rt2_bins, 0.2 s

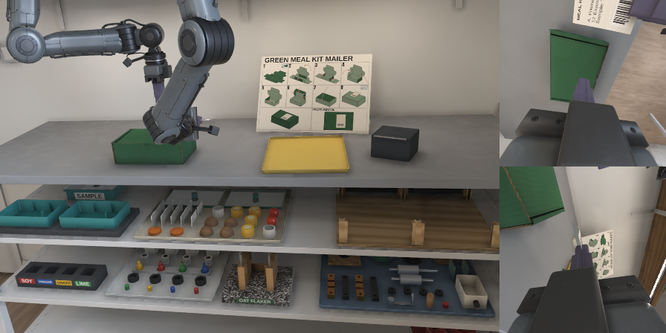R 269 -55 150, 88 45 -17, 15 8 99, 0. L 265 90 198, 0 0 -100, -89 -45 0, 0. Base. Camera -755 -1025 534, 74 56 -36, 58 -81 -6

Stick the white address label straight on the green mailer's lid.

0 128 128 128 128 128 128 255 128 128 128 128 128 128 255 108 165 126
